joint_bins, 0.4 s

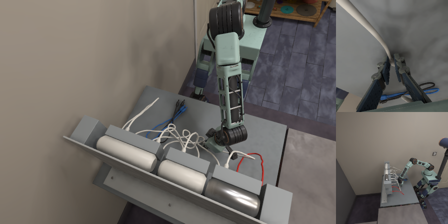R joints -7 57 16 85 -37 57 147, 546 73 29, -9 -33 -94, 97 -25 0, 12. Torso joints 355. Base. Camera 858 149 948, -38 -30 -87, -40 90 -14

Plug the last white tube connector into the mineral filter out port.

137 96 144 143 124 135 100 0 128 128 128 128
